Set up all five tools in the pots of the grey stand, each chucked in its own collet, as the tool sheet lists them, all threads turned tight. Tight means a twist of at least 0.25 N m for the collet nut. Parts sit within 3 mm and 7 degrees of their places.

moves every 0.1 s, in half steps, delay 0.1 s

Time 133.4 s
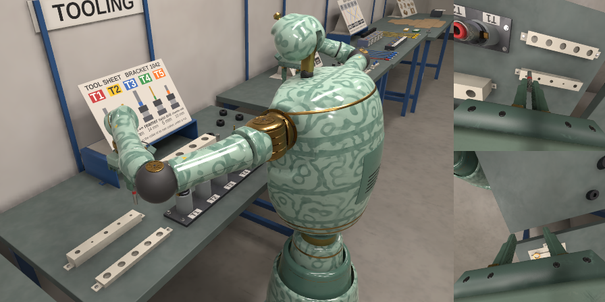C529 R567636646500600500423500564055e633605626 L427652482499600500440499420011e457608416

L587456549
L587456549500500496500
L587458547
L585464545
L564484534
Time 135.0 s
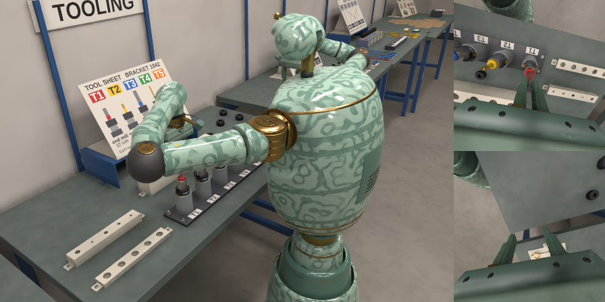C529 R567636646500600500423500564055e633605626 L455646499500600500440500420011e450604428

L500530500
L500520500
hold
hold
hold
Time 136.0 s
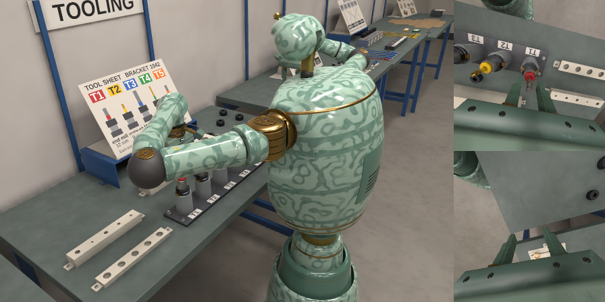C529 R567636646500600499423500564055e633605626 L455653499500600500440500420030e450607428

L502462498
L491452488
L476456467
L463462444
L451468425
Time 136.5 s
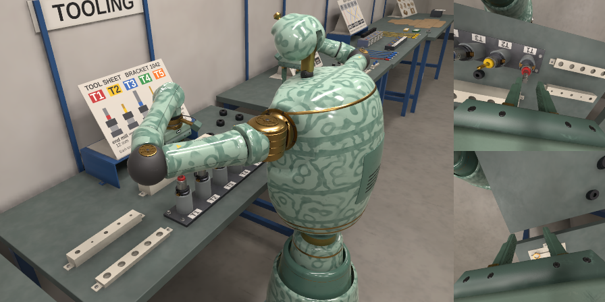C529 R567637646500600499423500563055e633605626 L453644496500600500440500420030e452604425

L445470417498500500500
L443472415
L443476415498500502500
L443480415
L452490427
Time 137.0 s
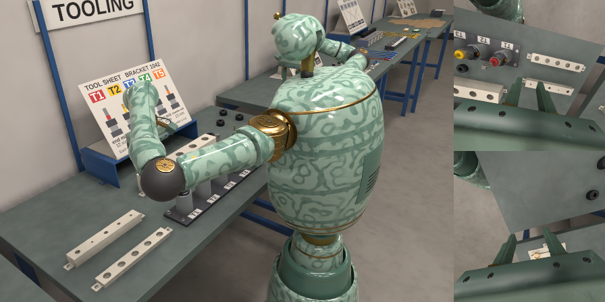C529 R567636646500600499423500564055e633605626 L437635472500600501440501420030e465604407

L463506446
L478512469
hold
hold
L500500500
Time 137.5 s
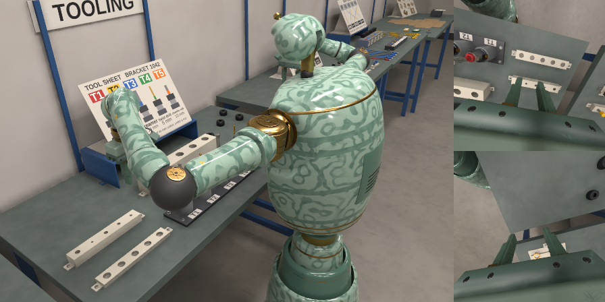C529 R567636646500600500423500564055e633605626 L430636461500600500440500420030e468605404

hold
B501496505
B504486519
B508473536
B511464548
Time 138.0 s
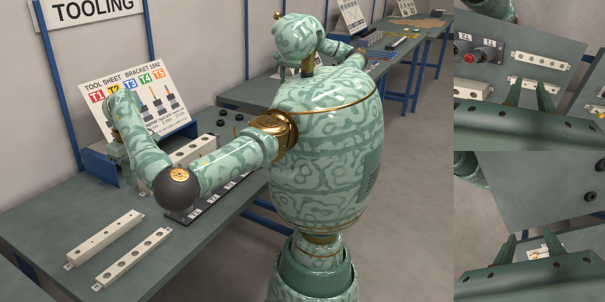C529 R564636648500600500421500561055e630605631 L432637460500600500442500418030e472605404

B511462553
B510465549
B507474535
B504488516
hold
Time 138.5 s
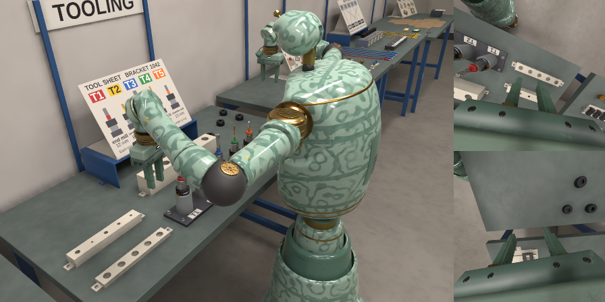C529 R544637663500600499412500547055e612605657 L447636455500600500457500410030e495605406

hold
hold
hold
hold
hold
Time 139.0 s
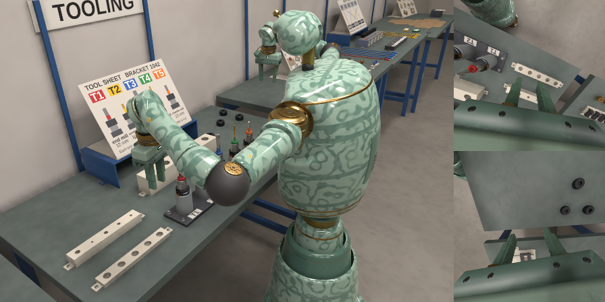C529 R544636664500600499411500546055e611605658 L447636455500600500458500409030e496605406

hold
hold
hold
R480510503500518500510
R458522508500536500500
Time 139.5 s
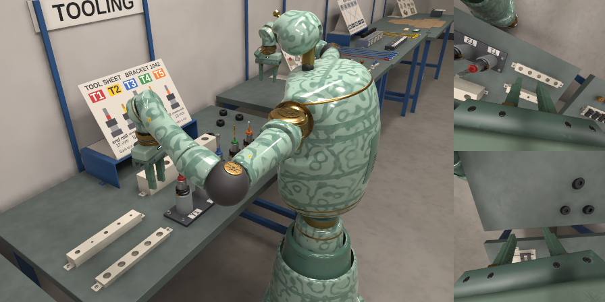C529 R543637664500600500412500548055e612605658 L447636455500600500458500409030e496605406

R439536512500552500500
R427548514500566500500
R423554517500572502500
R421556517500574502500
R421558515500574502500
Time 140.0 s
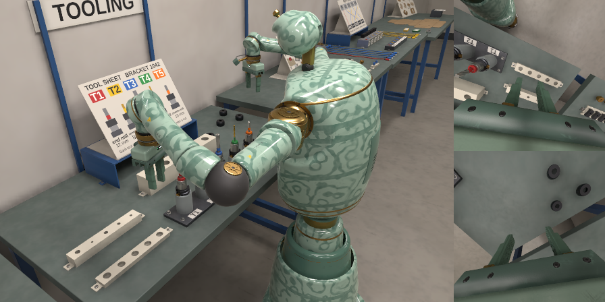C529 R522651668501600499460501591065e593606661 L447636455500600500458500409030e496605406

R421558517500572502500
R421558517500572502500
R421560517502574502500
R423562517502574502500
R423562515502574502500
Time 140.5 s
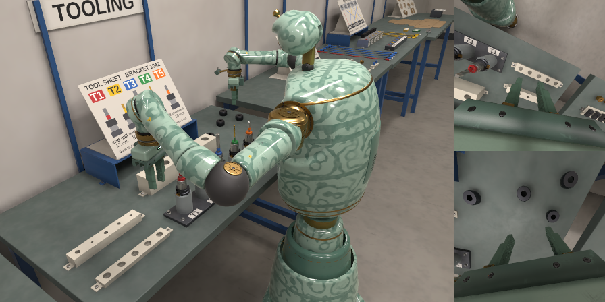C529 R501668673501600499528501596065e571613660 L447636455500600500458500409030e496605406

R427562514502572502500
R433560514500566502500
R451552511500546502500
R470540506502524502500
R488520503
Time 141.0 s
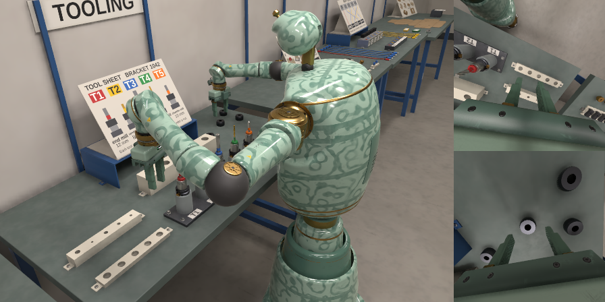C529 R486682675501600499570500571065e555621654 L447636455500600500458500409030e496605406

hold
hold
R504518498
R506538496502500502500
R504540496
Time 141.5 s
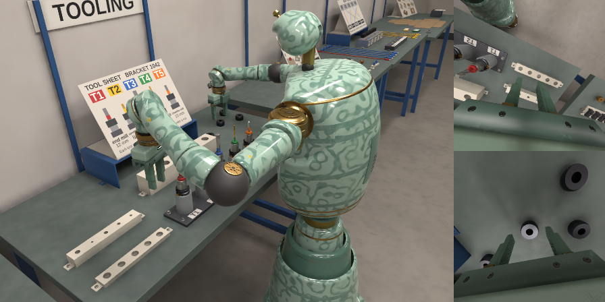C529 R486688675500600500571500570065e554624653 L447636455500600500458500409030e496605406

R502534498
R500520500
R500506500
hold
R502498500500500500460
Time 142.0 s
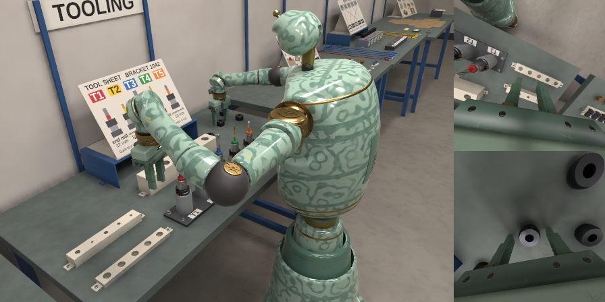C529 R486693675499600501571500570065e554627652 L447636455500600500458500409030e496605406

R500498500500500500460
R500500500500500500460
R500500500500500500490
R502500500500500500490
R502500500500500500490
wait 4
R502478494500484500500
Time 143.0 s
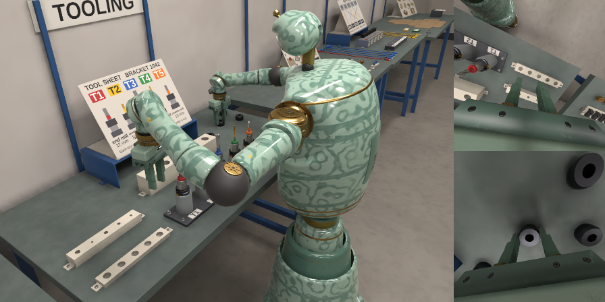C529 R486693675500600501571500570041e554627652 L447636455500600500458500409030e496605406

R503456486500464500500
R506442468500442500500
R509440447500426500500
R510444437500420498500
R512448431500420498500
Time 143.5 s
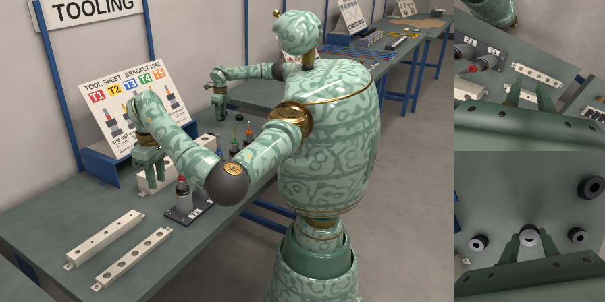C529 R487682668499600501537500593041e559621655 L447636455500600500458500409030e496605406

R512452427500420498500
R512454425500418498500
R512458425500420498500
R511460423500420500500
R511460423500420500500
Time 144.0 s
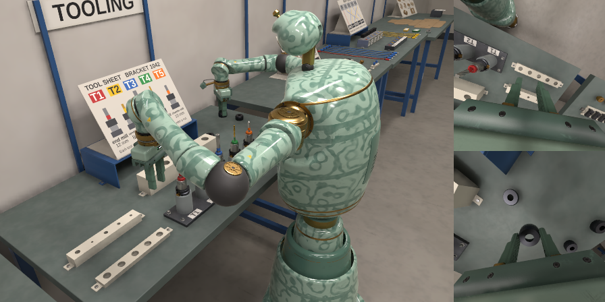C529 R490668646499600501454499589041e562611658 L447636455500600500458500409030e496605406

R511462423500420498500
R511462421500418498500
R511464421500418498500
R511464421500420500500
R511464421500420500500
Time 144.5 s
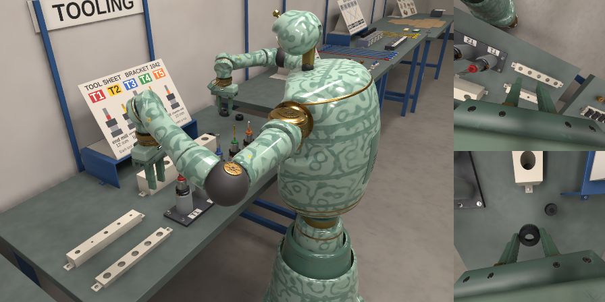C529 R493659627499600501407499538041e559605657 L447636455500600500458500409030e496605406

R511464421500418498500
R511466421502420498500
R511466421502420500500
R511468421500420498500
R511468421500420498500
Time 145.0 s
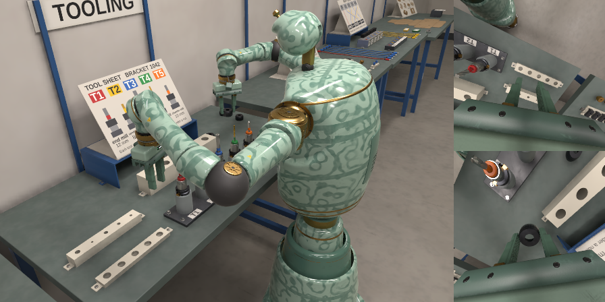C529 R496650605499600501408500461041e551597652 L447636455500600500458500409030e496605406

R511468419500420500500
R511470421500422498500
R513470421500420498500
R511472419500418500500
R511474421500420500500
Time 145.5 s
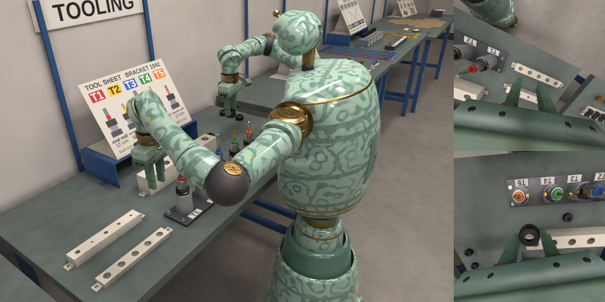C529 R499641583500600501462501408041e539588643 L447636455500600500458500409030e496605406

R511478421500422498500
R511486423500428498500
R508500439500450500500
R506512462498474500500
R505510482498490500500
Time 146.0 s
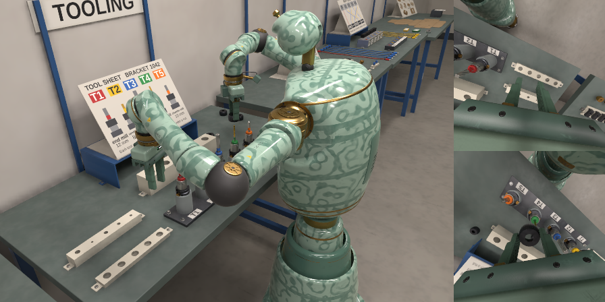C529 R502638562499600501530501405041e528582628 L447636455500600500458500409030e496605406

hold
hold
hold
R496512500500492498500
R494524498500484498500e490524499
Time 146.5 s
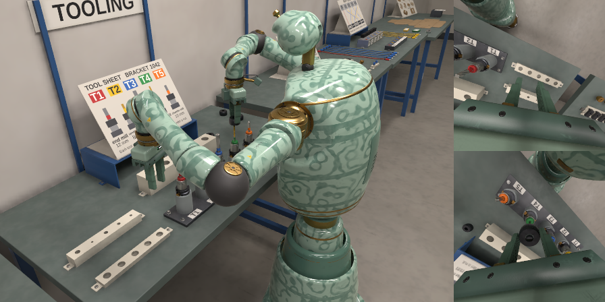C529 R502640560500600500535500406041e527583628 L447636455500600500458500409030e496605406

R498530498500480500500e492524502
R500532498500480500500
R502532500500480500500
R502530500500480500500
R500534500500476500500
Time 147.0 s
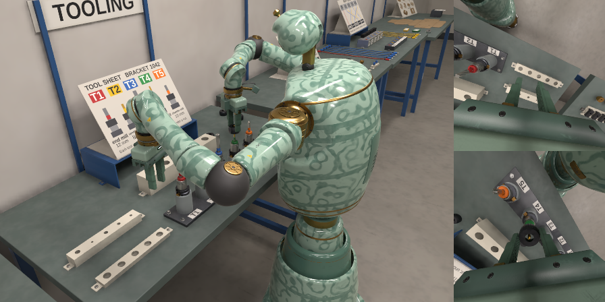C529 R501648560500600500551500414041e525588628 L447636455500600500458500409030e496605406

R500542500500474500500e496514502
R502538500500476500500e499480490
R502528500500482500500e505448486
R502518500498490500500e505462488
R502516502
